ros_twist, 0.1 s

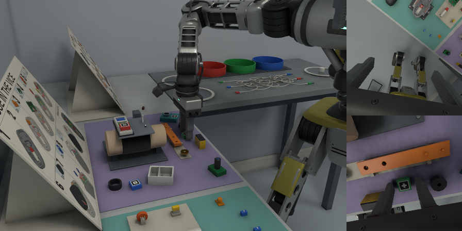R 288 -347 20, 0 0 -100, -40 -92 0, 40. L 382 130 391, 0 0 -100, 0 -100 0, 110. Base. Camera 888 267 454, -61 -68 -41, -74 67 -1

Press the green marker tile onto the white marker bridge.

right_twist: {linear: {x: -0.003, y: 0.000, z: -0.012}, angular: {x: 0.00, y: 0.00, z: 0.00}}
right_gripper: {position: 0.000}
left_twist: {linear: {x: 0.000, y: 0.000, z: 0.000}, angular: {x: 0.00, y: 0.00, z: 0.00}}
left_gripper: {position: 0.110}
cmd_vel: {linear: {x: 0.000, y: 0.000}, angular: {z: 0.00}}
